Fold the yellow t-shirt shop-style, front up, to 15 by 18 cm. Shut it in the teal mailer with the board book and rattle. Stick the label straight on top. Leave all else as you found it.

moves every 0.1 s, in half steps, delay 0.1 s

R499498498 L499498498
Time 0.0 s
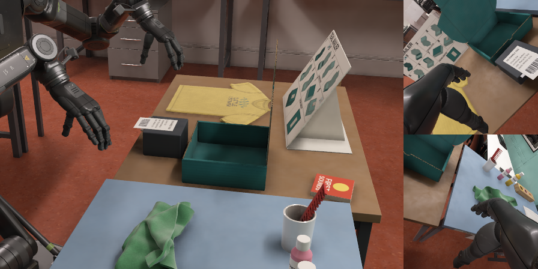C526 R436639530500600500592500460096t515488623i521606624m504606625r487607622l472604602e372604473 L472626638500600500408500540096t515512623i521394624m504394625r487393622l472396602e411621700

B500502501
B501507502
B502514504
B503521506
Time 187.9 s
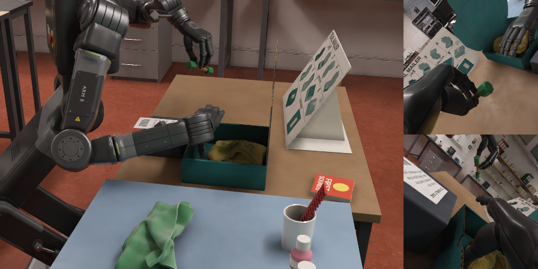C526 R507664589512585552510447584096t515488623i524631610m504636616r484631610l466616594e429646525 L502630651515598490419518556004t515463624i522444625m504445625r487450621l472447610e446611738

R519500518
R522500508
R524498501502500499500
R527498499
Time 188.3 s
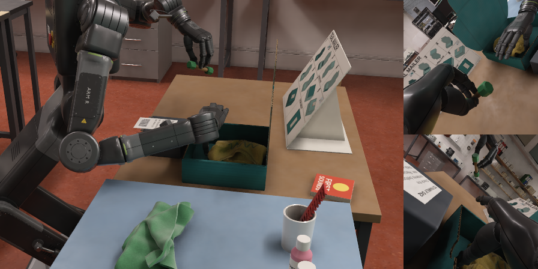C526 R511664593512584553510446584096t515488623i524631610m504636616r484631610l466616594e433647527 L502630651515598490419518556004t515463624i522444625m504445625r487450621l472447610e446611738

R524498498
R519500498
R510498500
hold
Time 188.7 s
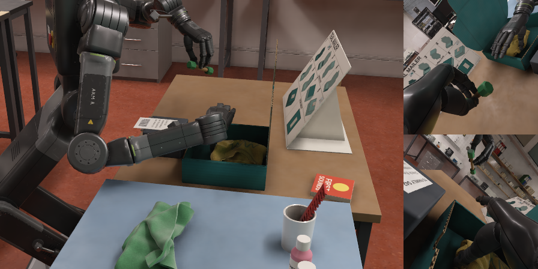C526 R516664592513583554509445583096t515488623i524631610m504636616r484631610l466616594e438648527 L502630651515598490419518556004t515463624i522444625m504445625r487450621l472447610e446611738

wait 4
R500500500
hold
R500500500
hold
hold
R490494500498500501500i497479513m500470510r503480510l506489508 L502498499502502499500
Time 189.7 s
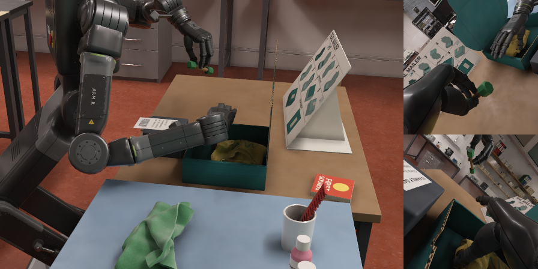C526 R516664592513583554509445583096t515488623i524631610m504636616r484631610l466616594e438648527 L502630651515598490419518556004t515463624i522444625m504445625r487450621l472447610e446611738

R480486498 L500498497
R481472492497500503500i498481511 L501498494502504499500
R489460486497502505500i499490504r501491504 L501498492502504499500
R495450478497504505500 L502496490502504499500
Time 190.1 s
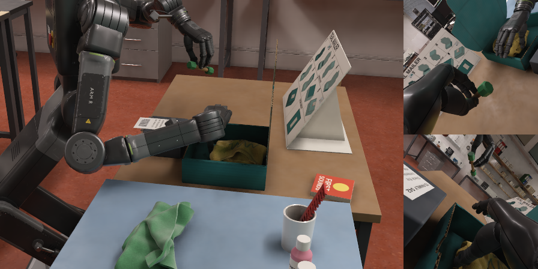C526 R513662591512584553510446584096t515488623i521610623m504608625r487612619l472603603e436647525 L502630650515598491420518557004t515463624i522444625m504445625r487450621l472447610e447611738

R496444473496504508500 L502498490502504499500
R495444465496504508500 L502498490502504499500
R494448464495506509500t500499500l499502499 L502498490502504499500
R494454461495510509500 L504498492503504497500
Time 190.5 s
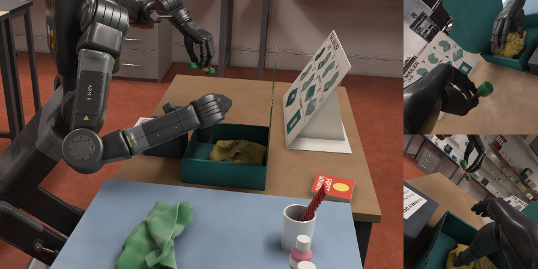C526 R512651585509586550515449585096t515488623i521606624m504606626r488607622l473603603e437642519 L503630648516598492422517560004t515463624i522444625m504445625r487450621l472447610e449611736

R497458458493512508500 L504500492502506496500
R501462453495512509500 L502500490502506496500
R501464450495512509500 L504500489502506496500
R503464446495512509500 L506498488502506496500
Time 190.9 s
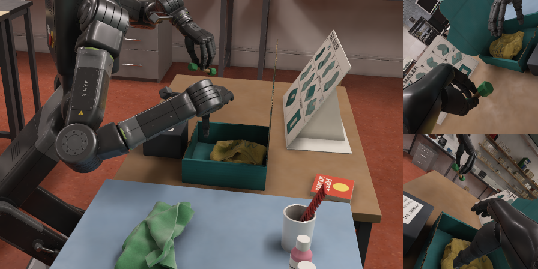C526 R511642576508589546525454585096t515487623i521606624m504606626r488607622l472604602e436638514 L504630645518598493425518563004t515463624i522444625m504445625r487450621l472447610e450611735

R504466448495512509500 L506498488502506496500
R505466449493512511500 L506498488503508497500
R505464449493514511500 L507500487503508497500
R507462451496516511500 L507500484502508496500
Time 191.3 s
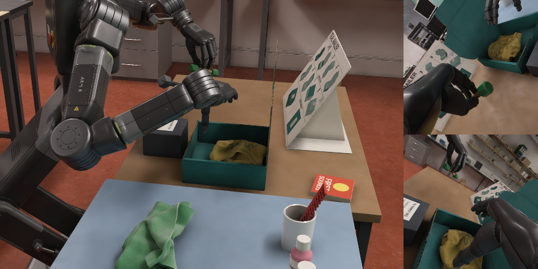C526 R512635564505591542536459584096t515487623i521606624m504606626r488607622l472604602e436633509 L505630642520598494428519567004t515463624i522444625m504445625r487450621l472447610e453611733

R505462452496518511500 L506500482501508494500
R506460454496520511500 L508498478501508494500
R508458455499520511500 L510500474502508493500
R510456456499522511500 L511502468502510493500
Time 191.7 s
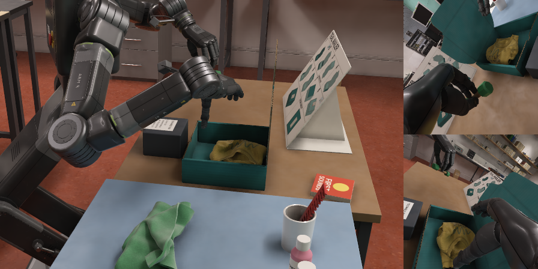C526 R513628553504592538549465580096t515487623i521606624m504606626r488607622l472604602e436629506 L507630638523597494433520571004t515463624i522444625m504445625r487450621l472447610e456612730

R512458454496522511500 L512502467502510493500
R512458454496522511500 L512502464502510493500
R512460457499522511500 L512502464502510493500
R513460459499524511500 L512504464502510493500
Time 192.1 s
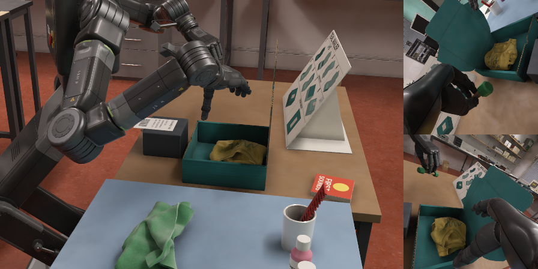C526 R516619543502593537564470571096t515487623i521606624m504606626r488607622l472604602e438624502 L509630631527596494439522576004t515463624i522444625m504445625r487450621l472447610e460612725

R515462457500526510500 L512502464501512492500
R513464459502528509500 L512504464499512493500
R513466459503528510500 L514504463501512494500
R514470463502528509500 L514506463499512496500
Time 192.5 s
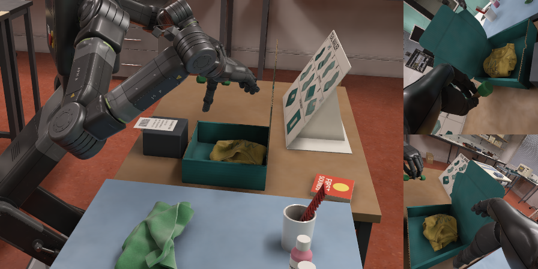C526 R518611534502593537578475558096t515487623i521606624m504606626r488607622l472604602e439620500 L512631623531595493447524581004t515463624i522444625m504445625r487450621l472447610e464613719

R515474467503524507500 L514504466498512494500
R511480476502520506500 L510504474499508496500
R509484482501516504500 L508502481499506496500
R504490492 L505500491
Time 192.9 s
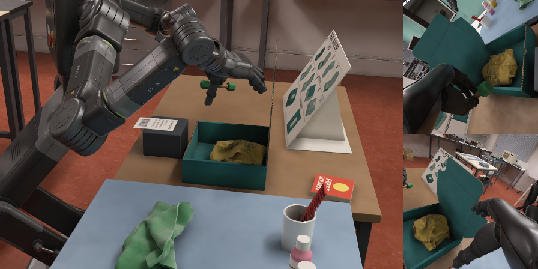C526 R521606527503592539588479542096t515487623i521606624m504606626r488607622l472604602e440617498 L515632615534594490454525585004t515463624i522444625m504445625r487450621l472447610e467614714

R502494499
R501498502500500500500
hold
R500498503 Lt505488496
L502500499500502500500
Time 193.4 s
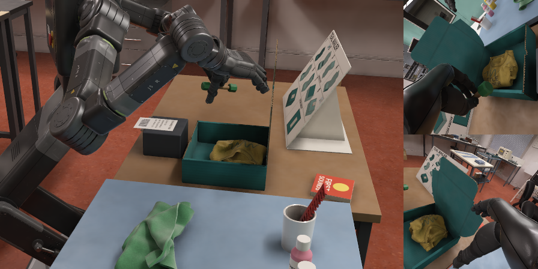C526 R522605525504592539590480539096t515487623i521606624m504606626r488607622l472604602e441616498 L516633614535593490455526586004t515463624i522444625m504445625r487450621l472447610e468614713

L502502490500504500500
L505504481499506498500
L506506472499506496500
L506508467499508496500
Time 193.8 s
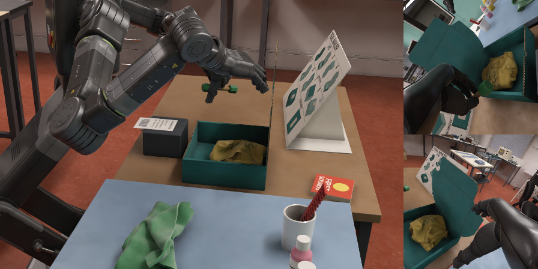C526 R522605525504592539590479539096t515487623i521606624m504606626r488607622l472604602e441616498 L516633611535593489458526587004t516464624i522444625m504445625r487450621l472447610e469614711

L508508462499510496500
L510510461499510496500e516496469
L510510461499510496500
L510510461499510496500
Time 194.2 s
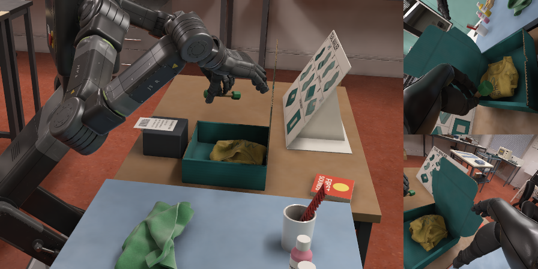C526 R522605525504592539590479539096t515487623i521606624m504606626r488607622l472604602e441616498 L518635603537592486464528589004t516464624i522444625m504445625r487450621l472447610e471614706

L508512462497510497500
L509514460496512495500
L507514461498512494500t503488496i498511496
L508514462499510496500
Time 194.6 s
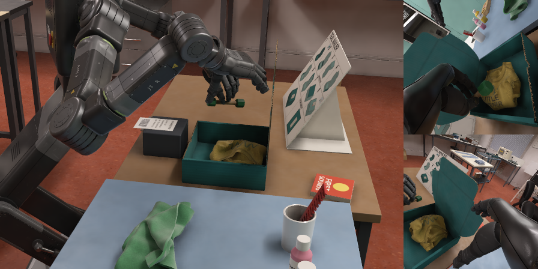C526 R522605525504592539590479539096t515487623i521606624m504606626r488607622l472604602e441616498 L520638594538591482472530591004t516464624i522444625m504445625r487450621l472447610e474615700

L508512462499508496500e512492467
L509512460499508496500t502491497i499509496e518480468
L509514460497508497500t499494498i500503499m500503499r500499500e519478467
L509516457497508497500t499493498i500502499
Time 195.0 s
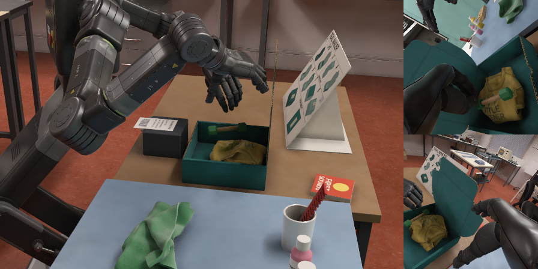C526 R522605525504592539590479539096t515487623i521606624m504606626r488607622l472604602e441616498 L522641586540589480479531593000t517459623i520448624m504445625r487450621l472447610e476613693

L509514457497508497500t498502501i501498501m500501500
L504508473t499500502i501502501m500502501
L501502492
L500498503499500498500t499497500
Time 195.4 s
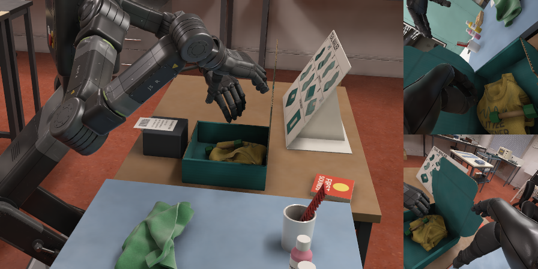C526 R522605525504592539590479539096t515487623i521606624m504606626r488607622l472604602e441616498 L524644577540588477484532593000t516460624i521446625m504448625r487449621l472447610e479611687

L500498503t500493497i499504498m500502499
Lt501485494i499508497m500504498
Lt502480492i499511496m500505498
R501498502 L501492507500498503500t502488495i499506498m500500499r500496501l500496500
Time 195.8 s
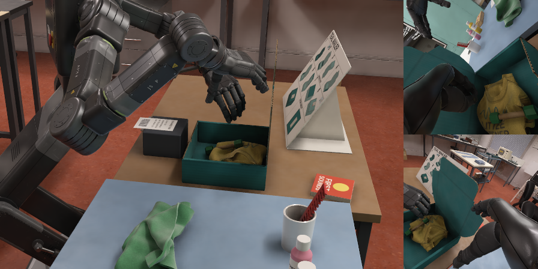C526 R522605526504592539590479539096t515487623i521606624m504606626r488607622l472604602e441616498 L524644577541588476485532593000t515457624i521448625m504450625r487449621l472447610e478612686

R501496502500502500500 L503482516501496504500t501507500i500492500m500487501r500491500l499486501
R503492500498504501500 L506470523501492507500t500525502i500482501m499474503r500480501l499479500
R504492499498504501500 L507462528500490510500t500529502i501479501m500480501r500477500l501478499e510468515
R504492499500504503500 L509456534500488513500t500522501i500482500m500486499r500483500e516448520
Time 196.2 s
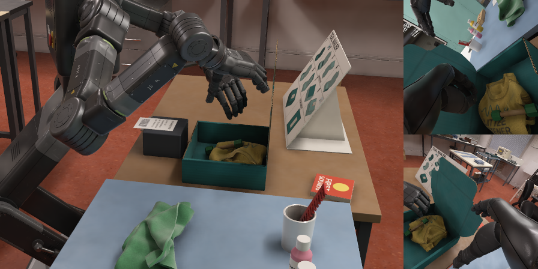C526 R522605525504592539590480538096t515487623i521606624m504606626r488607622l472604602e441616498 L524641580539589478481532593006t515461623i521442626m504439626r487440622l471435610e479610688

R506492498500504503500 L512454537501488514500m501494498e516436523
R506490498498506504500 L513452536501486514500e515430522
R507490499498506504500 L513450536501486514500e511438520
R507492499498506504500 L514452537500486516500e508442517
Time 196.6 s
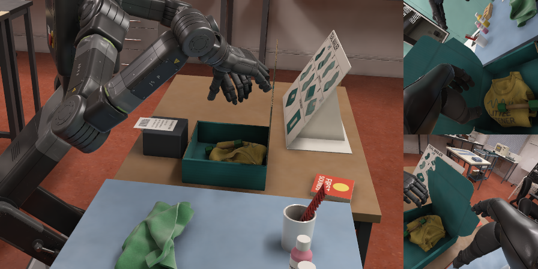C526 R523603524504592538592482535096t515487623i521606624m504606626r488607622l472604602e442614497 L526632586532593481470529591044t515483625i521424626m504424625r487423622l473421609e482598693

R507492497498506501500 L515452534500486516500e507438515
R507492497498506501500 L518452535500484516500e503444513
R509494498500506503500 L518454535497482518500e500462513
R510492497498506504500 L520452535492480519500e499472511
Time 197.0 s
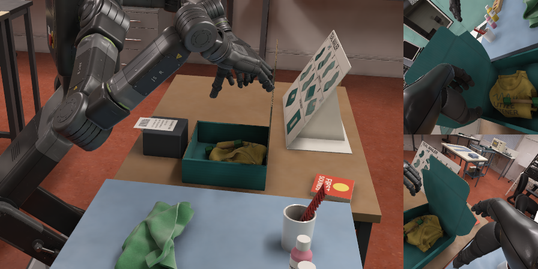C526 R525602523504593537594484531096t515487623i521606624m504606626r488607622l472604602e443612496 L529622594524596484457525587045t515483624i521424626m504423625r487423622l473421609e483586697

R510494497498508504500 L524452540492478522500
R513492497498508504500 L527448540490478523500
R513494497500508503500 L527450537490478523500
R513494497500508503500 L529454533492478522500
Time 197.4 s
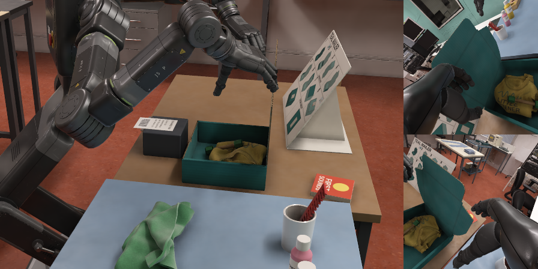C526 R527601522502593536596487526096t515487623i521606624m504606626r488607622l472604602e445610495 L534611602510598481439521576045t515483624i521424626m504423625r487423622l473421609e482580701

R512494496498508504500 L529456530491478520500
R512494498498508504500 L530458525491478520500
R510496500498508504500 L528464519490478523500
R510498500500508503500 L528470509489478522500
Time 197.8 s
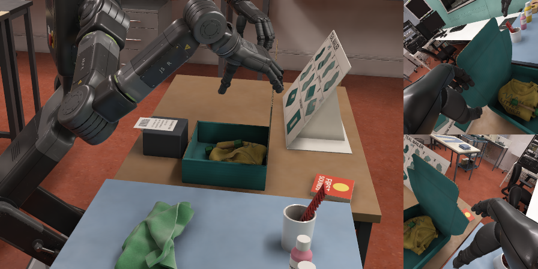C526 R530600521502593536597490521096t515487623i521606624m504606626r488607622l472604602e447608494 L539603607500597475426516566045t515483624i521424626m504423625r487423622l473421609e482578701

R512498498500506503500 L528472503487476518500
R513498500500504503500 L530474499486476514500
R513500503498504501500 L532476498486476514500e503480482
R513504503498506501500 L533478499484476515500e503470482
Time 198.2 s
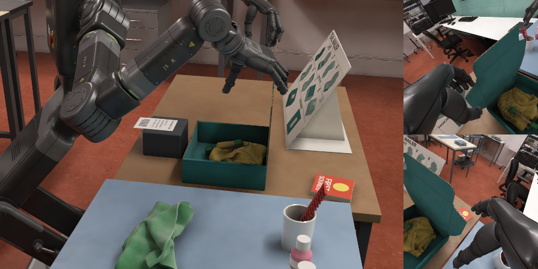C526 R533600521501594535598493516096t515487623i521606624m504606626r488607622l472604602e449606493 L546597607491593465414510549045t515483624i521424626m504423625r487423622l473421609e483574697

R510504502498506501500 L532480498484476515500e502468483
R507504502500504503500 L529484497484474515500e502470483
R505506503500504503500 L525488496483474514500e502474486
R505514506 L518498491483478511500e498476491
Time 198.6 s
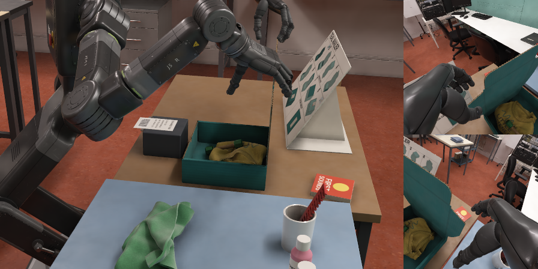C526 R535602521501594535599494513096t515487623i521606624m504606626r488607622l472604602e449605493 L552593605488587452405504532045t515483624i521424626m504423625r487423622l473421609e483568695

R502524512500502500500 L510514484486482508500e501488489
R500536516 L504530473489484506500
R501548517e478514505 L501546463491484505500
R500546516 L496550460494488502500
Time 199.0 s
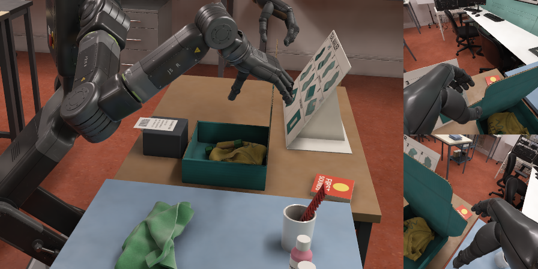C526 R536608523501594535599495511096t515487623i521606624m504606626r488607622l472604602e446608494 L554597600489581443402501519045t515483624i521424626m504423625r487423622l473421609e484568692

R497542513 L493548462496494501500
R496534511 L492544468e510532471
R495526509 L496540473
R493520508 L496534475
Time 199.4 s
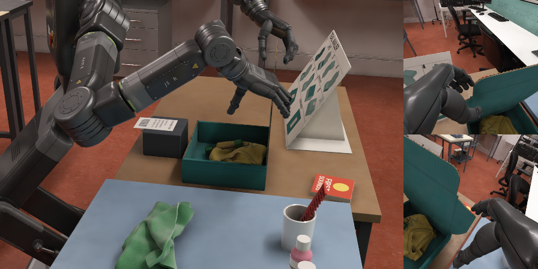C526 R535616525501594535599495511096t515488623i521606624m504606626r488607622l472605602e444610495 L554606593491580440401500515045t515483624i521424626m504423625r487423622l473421609e485572689

R494514505 L496526483
L495516491
hold
R498498501 L498498501
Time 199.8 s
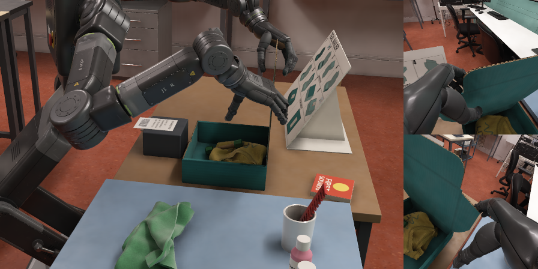C526 R535620526501594535599495511096t515487623i521606624m504606626r488607622l472605602e441611495 L553613589491580440401500515045t515483624i521424626m504423625r487423622l473421609e485576686

hold
hold
Lt500495500i500505500m500504500r500505500l500505500
Lt500494500i500506500m500505500r500506500l500506500
Lt500494500i500507500l500506500
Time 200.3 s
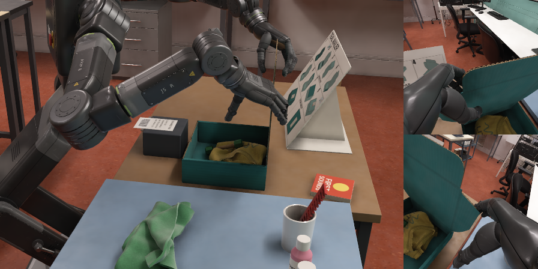C526 R534620525501594535599494511096t515487623i521606624m504606626r488607622l472605602e441611495 L553613589491580440401500515041t515481624i521426626m504425625r487425622l473423609e485576686

Lt500495500i500507500m500505500r500506500l500505500
Lt500496500i500507500m500505500r500506500l500505500
Lt500496500i500507499m500505500r500506500l500505500
Lt500495500i500507499m500505500r500506500l500505500
